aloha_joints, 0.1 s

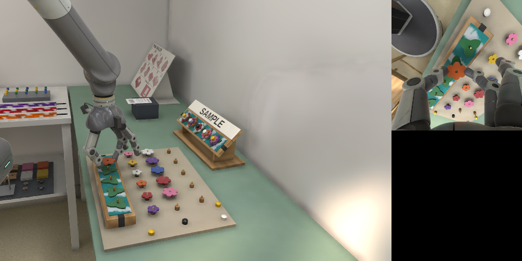R joints -28 15 8 128 -13 41 -17, 396 245 90, 2 3 -100, 71 70 4, 35, tips 0 -31 175, 30 95 176, 0 27 178, -30 95 176. Torso joints 707. Base. Camera 512 -727 585, 14 92 -38, 99 -13 7
[-0.488, 0.262, 0.147, 2.236, -0.233, 0.708, -0.292, 0.23, 0.000, -0.031, 0.175, 0.030, 0.095, 0.176, 0.000, 0.027, 0.178, -0.030, 0.095, 0.176, 0.707, 0.000, 0.000, 0.000]

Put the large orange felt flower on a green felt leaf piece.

[-0.492, 0.277, 0.144, 2.238, -0.231, 0.691, -0.275, 0.14, 0.000, -0.024, 0.174, 0.030, 0.095, 0.176, 0.000, 0.017, 0.175, -0.030, 0.095, 0.176, 0.707, 0.000, 0.000, 0.000]
